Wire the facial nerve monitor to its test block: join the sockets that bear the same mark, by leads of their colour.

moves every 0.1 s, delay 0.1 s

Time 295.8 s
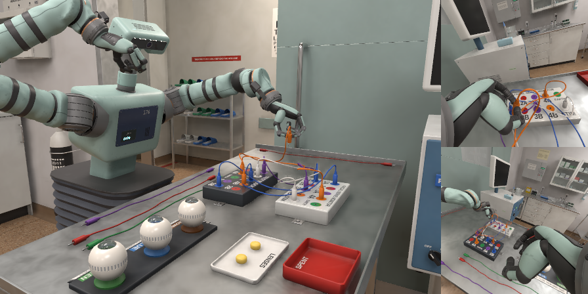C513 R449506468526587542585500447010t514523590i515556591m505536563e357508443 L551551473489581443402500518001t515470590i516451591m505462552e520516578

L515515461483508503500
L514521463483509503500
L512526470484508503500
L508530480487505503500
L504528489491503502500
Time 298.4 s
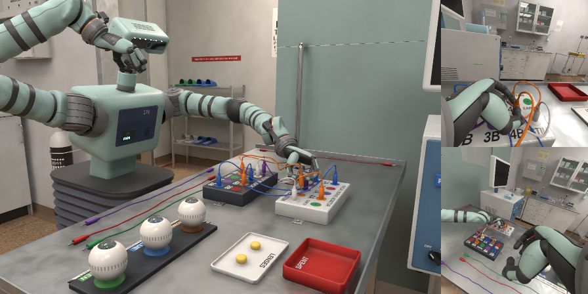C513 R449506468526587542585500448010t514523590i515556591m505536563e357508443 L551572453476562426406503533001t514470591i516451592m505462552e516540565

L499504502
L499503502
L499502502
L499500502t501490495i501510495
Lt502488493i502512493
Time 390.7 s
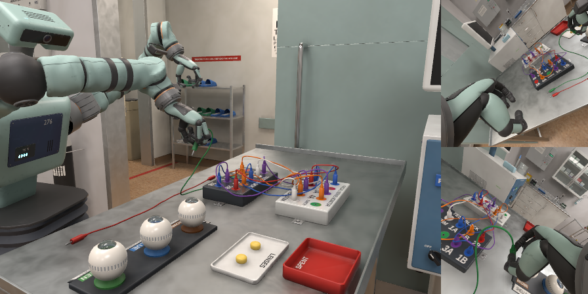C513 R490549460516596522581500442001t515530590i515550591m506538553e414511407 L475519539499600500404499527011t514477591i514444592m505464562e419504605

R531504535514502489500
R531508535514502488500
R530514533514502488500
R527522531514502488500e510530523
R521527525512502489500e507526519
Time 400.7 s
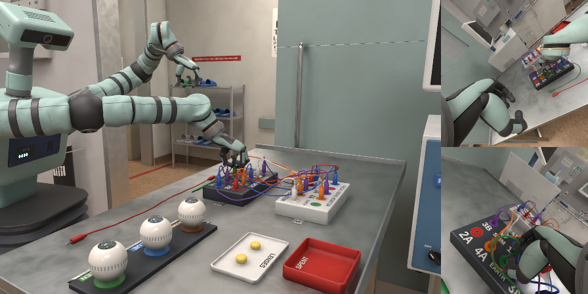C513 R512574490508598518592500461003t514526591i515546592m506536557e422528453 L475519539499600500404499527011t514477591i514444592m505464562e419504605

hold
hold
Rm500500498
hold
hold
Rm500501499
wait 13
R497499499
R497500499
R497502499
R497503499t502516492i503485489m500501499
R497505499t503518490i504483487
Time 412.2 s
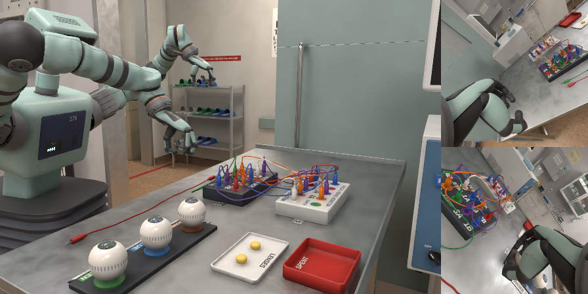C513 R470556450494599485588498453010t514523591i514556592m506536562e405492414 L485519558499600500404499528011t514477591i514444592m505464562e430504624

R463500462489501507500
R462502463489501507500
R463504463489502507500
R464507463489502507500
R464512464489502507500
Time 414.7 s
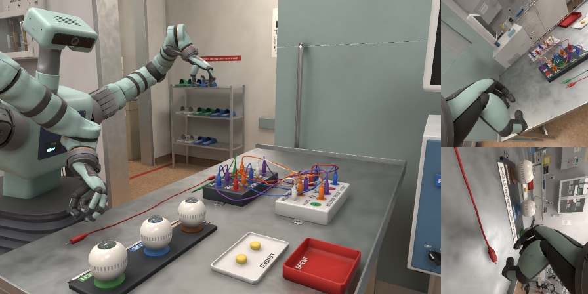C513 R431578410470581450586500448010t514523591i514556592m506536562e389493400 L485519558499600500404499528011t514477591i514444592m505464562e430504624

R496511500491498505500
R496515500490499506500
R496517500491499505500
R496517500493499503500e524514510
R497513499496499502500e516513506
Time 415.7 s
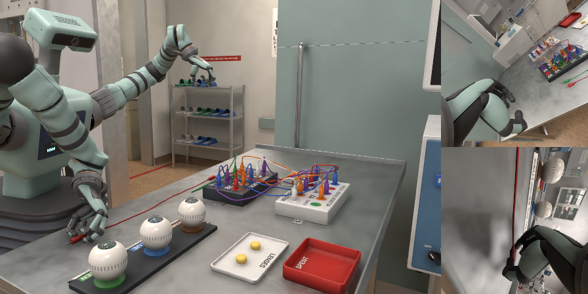C513 R429588410464567435587500451010t514523591i514556592m506536562e405499409 L485519558499600500404499528011t514477591i514444592m505464562e430504624

Rt501504499i501496499
Rt501507497i501493497m500500498
Rt501508497i501492496m500500497
Rt501508497i501492497
Rt502511495i502490495m500500497
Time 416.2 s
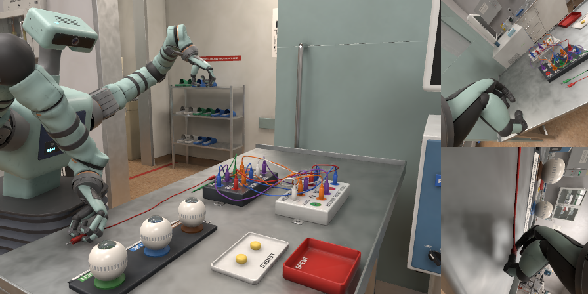C513 R429589410464567435587500451001t514529589i515550589m506536559e406499409 L485519558499600500404499528011t514477591i514444592m505464562e430504624

Rt501507497i501493497
Rt501504498i501496498m500500497
hold
Rt501506498i501493498m500500497
hold
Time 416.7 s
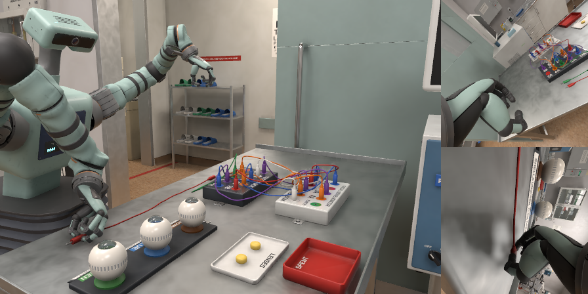C513 R429589410464567435587500451001t515530589i515550590m506536555e405499409 L485519558499600500404499528011t514477591i514444592m505464562e430504624

R499498500
R500490501503501498500t501509496i502491496m500501499
R502479503506501496500t501507497i501493497m500501499
R508470508510501494500t501508496i501492496
R515465515512501493500t501509496m500501499
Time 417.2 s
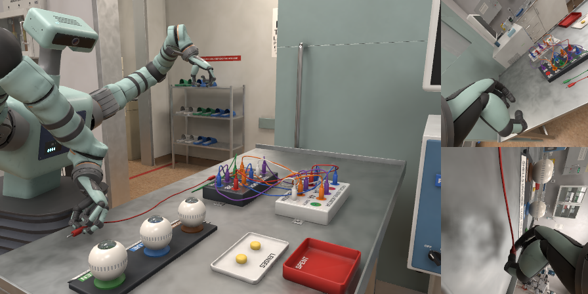C513 R432581412467574442586500450001t515530590i515549591m506537553e397494405 L485519558499600500404499528011t514477591i514444592m505464562e430504624

R522464521514502492500t501508496
R527466526515502492500
R530469529515502491500t501510495i502491495
R531471530514502491500t501512494i502489494
R531474531514501491500t502514493i503487493
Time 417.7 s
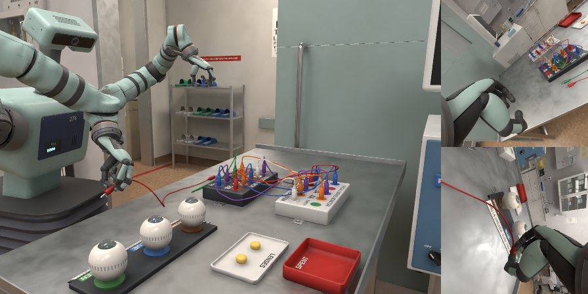C513 R449563429480593468584500446001t514530590i515550591m506538553e392490404 L485519558499600500404499528011t514477591i514444592m505464562e430504624

R531477532514501491500t502515491i503486491
R532480533514502491500t503517490i504484489
R533482533513502491500t503518489i504483488
R534485534513501491500
R534488534513501491500
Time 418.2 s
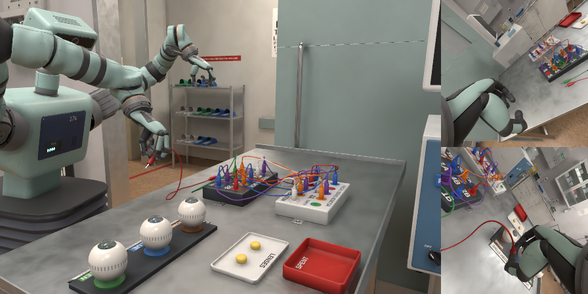C513 R469553448495600493583501444001t515530590i515550591m506538553e400491410 L485519558499600500404499528011t514477591i514444592m505464562e430504624

R535490534513501490500
R535492535513502490500
R535494535512502491500
R535496535512501491500
R535499535512501490500
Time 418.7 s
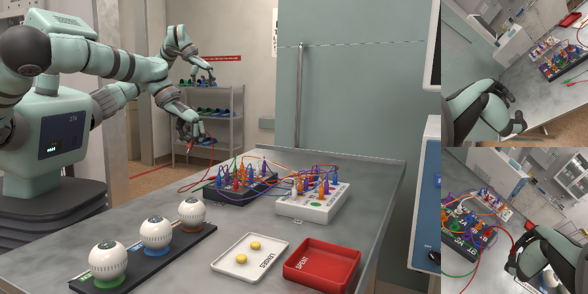C513 R487550467509599514581501442001t515530590i515550591m506538553e413496420 L485519558499600500404499528011t514477591i514444592m505464562e430504624

R535500535512501490500
R535501535512501490500
R535503535512502490500
R535507535512502490500
R535511534512501490500
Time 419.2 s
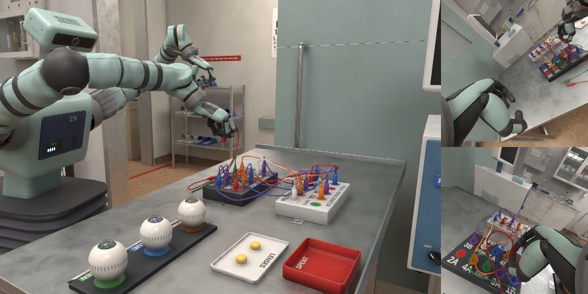C513 R508551487526590535580501439001t515530590i515550591m506538553e425507433 L485519558499600500404499528011t514477591i514444592m505464562e430504624

R533518533512502489500
R530524530512502489500
R521528522511501491500
R513529514508501493500
R506524507505501494500
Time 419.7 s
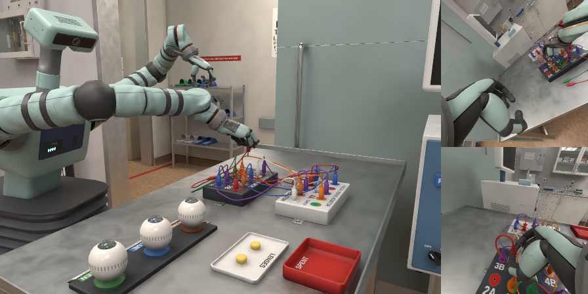C513 R524563502540576551578501438001t515530590i515550591m506538553e432524444 L485519558499600500404499528011t514477591i514444592m505464562e430504624

R501517502503501496500e502521501
R498509500502500498500t502515492i503486492
Rt501511495i502490495m500500499
Rt501509496i502491496
hold
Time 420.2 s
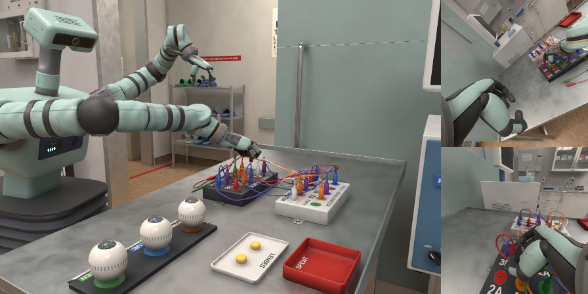C513 R524568502543573553578500437001t514530590i516550592m506538552e432529443 L485519558499600500404499528011t514477591i514444592m505464562e430504624

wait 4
R498498499
hold
hold
R497500503
R496501507500500501500
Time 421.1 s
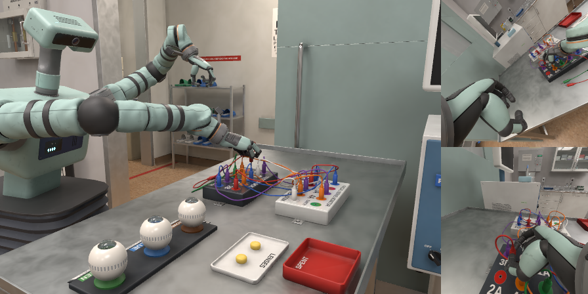C513 R524568503543573553578500437001t514530590i516549592m506538552e432529444 L485519558499600500404499528011t514477591i514444592m505464562e430504624

R496503512
R496506514500500501500
R496507511
R496507506
R497506502500500500500
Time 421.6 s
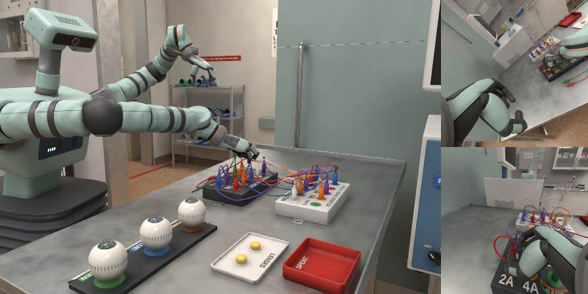C513 R523572509542574553578501437001t514530590i516549592m506538552e433531448 L485519558499600500404499528011t514477591i514444592m505464562e430504624

R498505500
R499504500
R499504500
Rt502511494i501489493m500500501
Rt502513493i501487492
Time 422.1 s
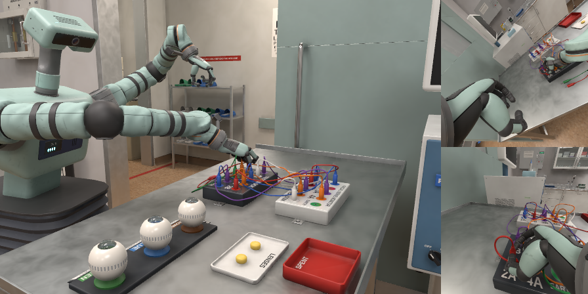C513 R523575509542574553578501437001t514530590i516549592m506538551e433532449 L485519558499600500404499528011t514477591i514444592m505464562e430504624

Rt502515492i502486491
Rt503516490i503484489
Rt503519488i502482487
R498500499t505524483i505478482
R498501499t505525482i506477482
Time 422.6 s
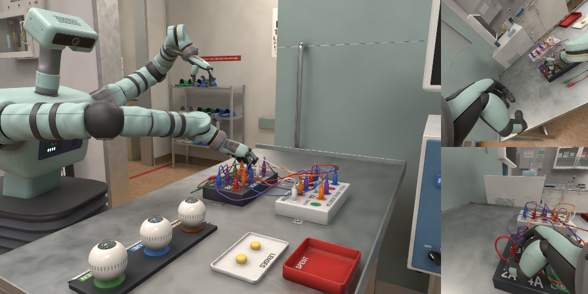C513 R523575509542574553578501437001t514530591i515549592m506538552e433532449 L485519558499600500404499528011t514477591i514444592m505464562e430504624

Rt505525481i506477481
hold
R499500499
hold
R498500499
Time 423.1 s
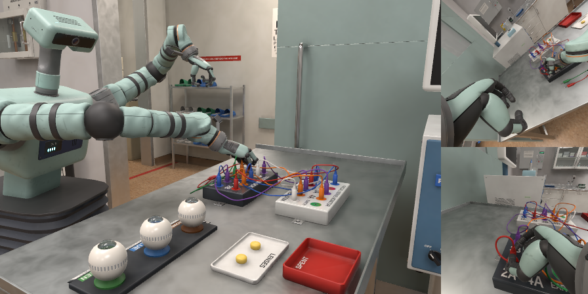C513 R523575509542574553578501437001t514530591i515550592m506538552e433533449 L485519558499600500404499528011t514477591i514444592m505464562e430504624

R498501499
R499502499
R499503500
R499505500
R499506500
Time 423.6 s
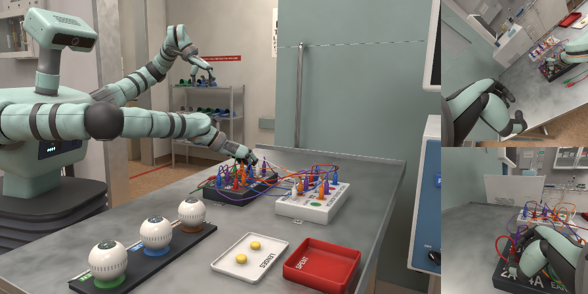C513 R523576509542574553578501437001t514530591i515550592m506538552e433533449 L485519558499600500404499528011t514477591i514444592m505464562e430504624

R499506500
R499506499
R499508499
R499509499
hold
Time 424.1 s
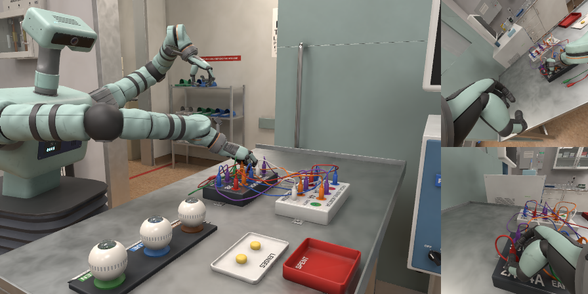C513 R523577509542574553578500437001t515530591i515550592m506538552e433534449 L485519558499600500404500528011t514477591i514444592m505464562e430504624

hold
R499504500
R499501500t502519487i504482487m500499503
Rt500506496i501494496m499499505
R499500499t499495500i499504499m499499508
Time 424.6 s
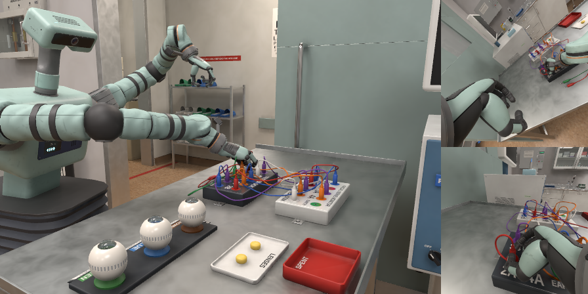C513 R523577509542574553578501437001t515530591i515549592m506537553e433534449 L485519558499600500404499528011t514477591i514444592m505464562e430504624

R497497498t499494501i499505500m499501507
R495491495t499493501i499506501m500500504
R493484492t500496500i500503500m500500504
R491477490i500502500m500500504
R490470489t500499500m500500503
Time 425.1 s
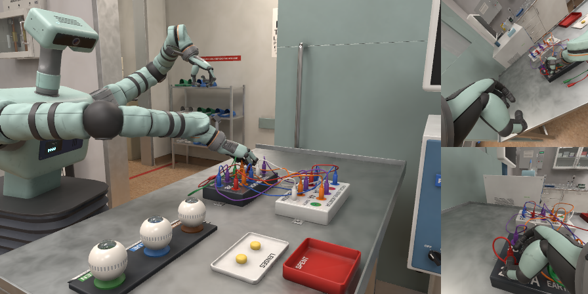C513 R521573507542574553578501437010t515523591i515555592m505537563e432529445 L485519558499600500404499528011t514477591i514444592m505464562e430504624

R490466489
R492468491m500500499
R494472493
R496478495m500500498
R497485497
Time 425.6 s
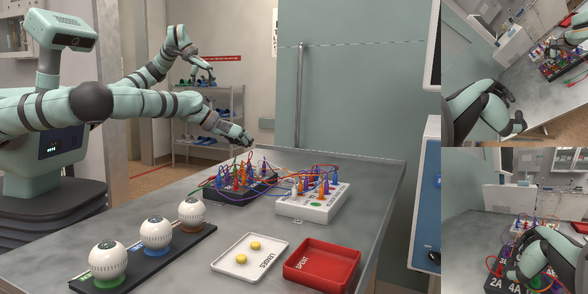C513 R517556502542574553578501437011t514523591i515556592m505537563e430519439 L485519558499600500404499528011t514477591i514444592m505464562e430504624

R497491498
hold
hold
hold
B503501500
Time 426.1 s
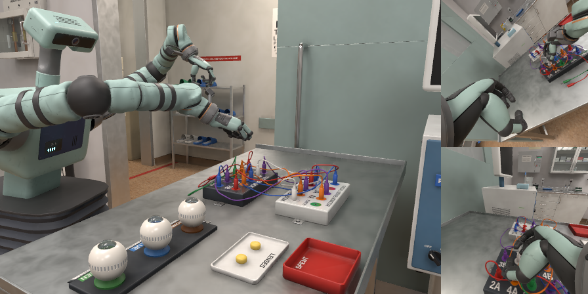C513 R517554502542574553578501437011t514523591i515556592m505537562e429518438 L485519558499600500404499528011t514477591i514444592m505464562e430504624

B513505500
B526510501
B538514501
R506504501 B546516501
B550518502
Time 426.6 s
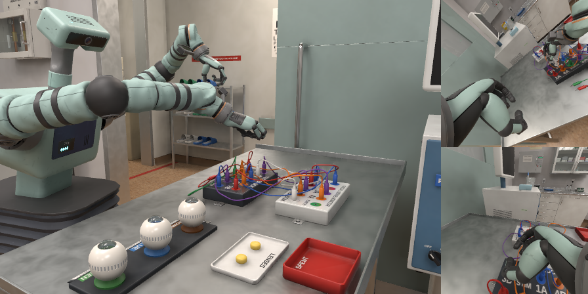C513 R538555504541574553578501437011t514523591i515556592m505537562e447519440 L506520559499600500404499527011t514477591i514444592m505464562e447504625

B550518502
B545517501
B537514501
B526509501
B513504500
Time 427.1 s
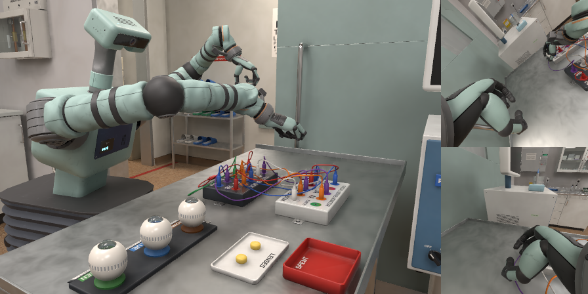C513 R559555506541574553578501438011t514523591i515556592m505537562e470518442 L526519562499600500404499527011t514477591i514444592m505464562e469504628

hold
hold
hold
hold
hold
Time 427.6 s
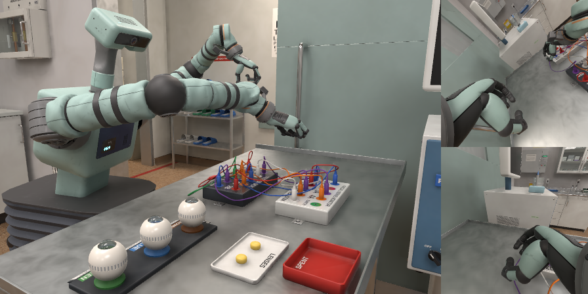C513 R558554506541574553578501438011t514523591i515556592m505537562e471518442 L526519561499600500404499527011t514477591i514444592m505464562e470504628

hold
R497498499500500500500
hold
hold
R495499500499497501500t500501500i500499500
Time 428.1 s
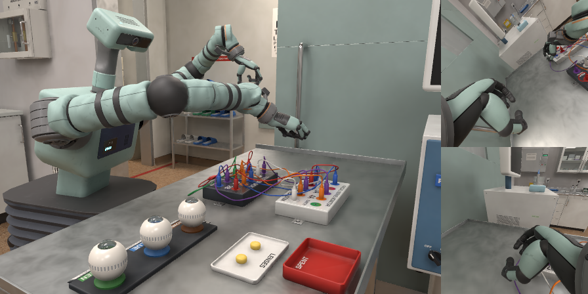C513 R558554506541574553578501438011t514523591i515556592m505537562e471518442 L526519561499600500404500527011t514477591i514444592m505464562e470504628

R493499500497493502500t500505500i500495500
R489499499496490503500
R485499500494488503500i500495500
R482499501493486504500i501495500
R481498501493485504500t500501500
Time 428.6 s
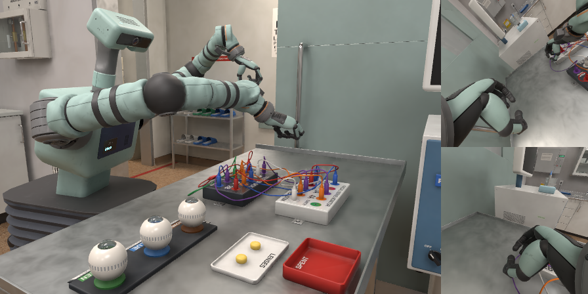C513 R552555506526581552589501454003t515527591i515550592m505537562e470516437 L526519561499600500404499527011t514477591i514444592m505464562e470504628

R481498501492484503500t500502500
R481499501492484503500t500503500
R480499501492484503500t500500499i500498499
R480498501491484502500t501506496i501493496m500500498
R479499502491484501500t500500499i500499499m501500500
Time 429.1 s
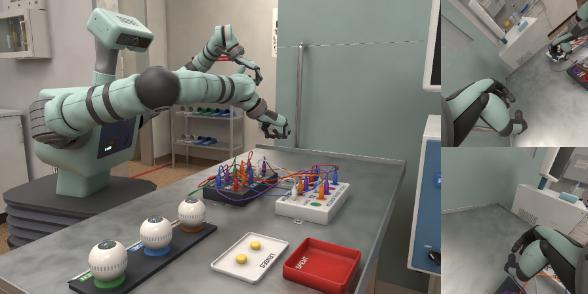C513 R540555507506591542599500486000t515532589i516544590m505536561e467513433 L526519561499600500404499527011t514477591i514444592m505464562e470504628

R479499501492484501500t501505498i501496498m500500499
R479498501492484501500t499500502i499503502m500500501
R478498502491485500500
R477498502491485499500
R477499502492484499500
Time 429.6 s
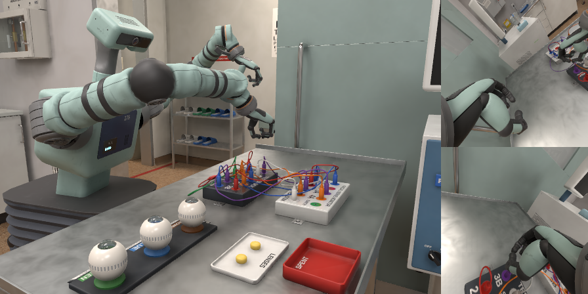C513 R529556508497596528599500512000t514532590i516547591m505536562e465509431 L526519561499600500404499527011t514477591i514444592m505464562e470504628

R477499502492484499500
R476498502491485498500
R476500502492485498500t501500500
R476502502492484497500
R476504502492484496500
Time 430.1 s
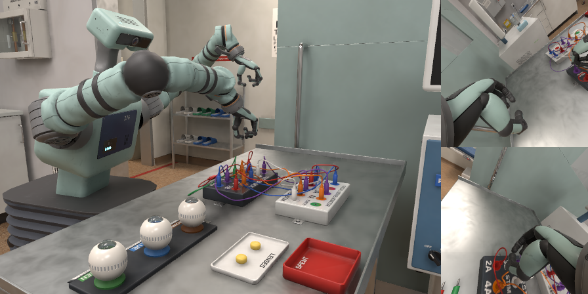C513 R517557509495599511591500542000t515532591i515547591m505536562e463505429 L526519561499600500404499527011t514477591i514444592m505464562e470504628

R476506502493485496500
R476510502493485496500
R476514502493484496500
R475520501493484495500
R476525501494485494500
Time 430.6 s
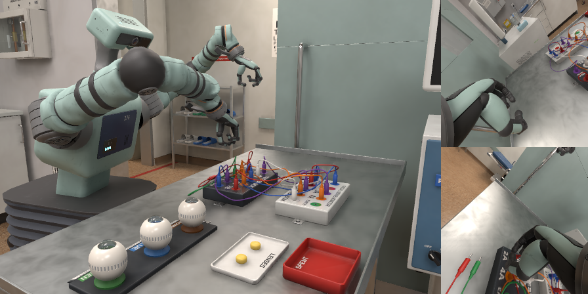C513 R503566510505600495573500569000t515532591i515547591m505536562e462505427 L526519561499600500404499527011t514477591i514444592m505464562e470504628

R480528501496487495500
R484528501497490496500
R489522500497493498500
R492515500498496499500
R495507500
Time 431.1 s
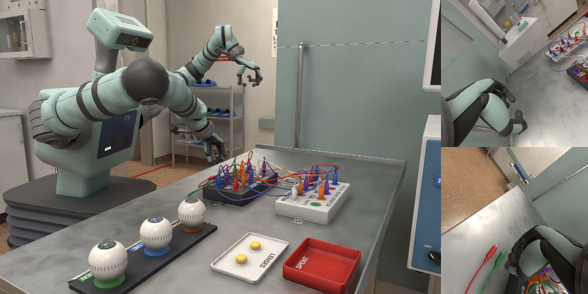C513 R497578511511599491562500579000t515532591i515547591m505536562e464510427 L526519561499600500404499527011t514477591i514444592m505464562e470504628

hold
hold
R500502499499499499500
R501507499499499497500
R501511499498499496500
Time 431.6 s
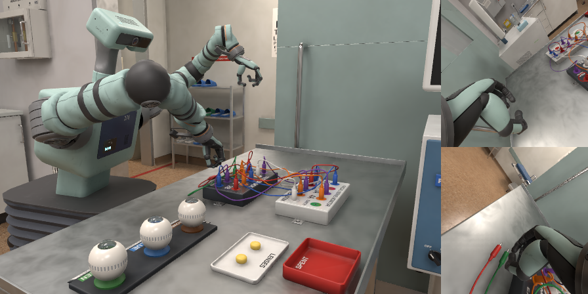C513 R497581510514599490561500579000t515532591i515547591m505536562e465511428 L526519561499600500404499527011t514477591i514444592m505464562e470504628

R500514498498499497500
R499516498498499498500
R498516500
R495511502500500499500
R492504504
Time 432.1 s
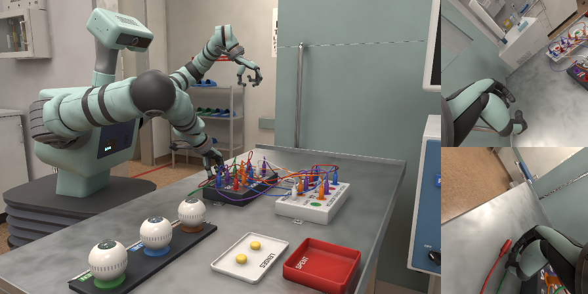C513 R497589511517598487560500580000t515532591i515547591m505536562e467516429 L526519561499600500404499527011t514477591i514444592m505464562e470504628

R492500505
R493499504
hold
hold
hold
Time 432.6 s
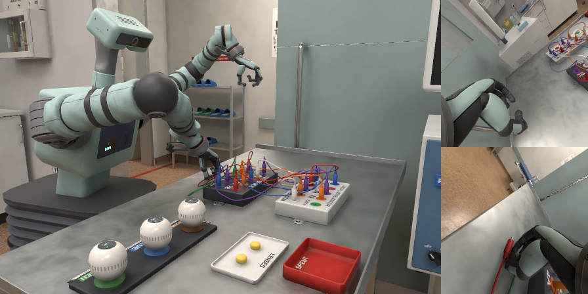C513 R495589512517598488560500580000t515532591i515547591m505536562e467517431 L526519561499600500404499527011t514477591i514444592m505464562e470504628

R499493499
R498485500
R498476500
R499469497500501500500t500497500i500503500
R499462490500505500500t499491500i499509500
